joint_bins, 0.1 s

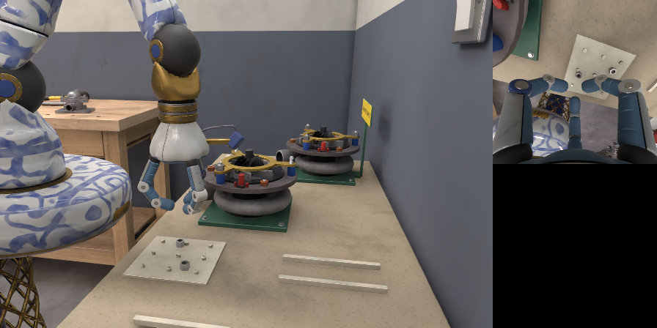R joints -35 19 -45 135 25 34 73, 373 -25 69, -1 1 -100, -22 -98 -1, 24, tips 0 -20 133, 17 10 132, -17 10 132. Torso joints 522. Base. Camera 580 -574 317, -17 94 -28, 98 18 1

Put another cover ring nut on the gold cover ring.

136 134 137 130 136 120 115 43 128 128 128 128 128 128 128 128 128 128 128 128 128
